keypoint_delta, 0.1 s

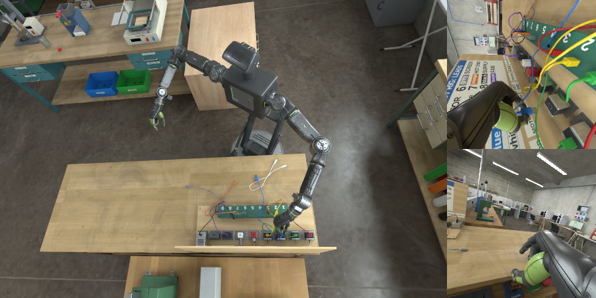R -607 1266 814, 11 79 -60, -54 -46 -70, 22, tips 15 21 124, 15 72 126, 6 43 74, -10 40 66, -21 39 59. L 107 1357 157, 1 71 -70, 100 -2 0, 3, tips 16 -34 124, 18 -58 126, 6 -45 62, -10 -43 56, -22 -42 51. Base. Camera 1492, -13 89 44, 99 15 0

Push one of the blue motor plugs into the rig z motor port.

R500500501498498496503502502t500499500i500501499m500500500r500500500l500500500 L502527506494489490503489490t503481493i501521491r500500500l501500500 B500500500
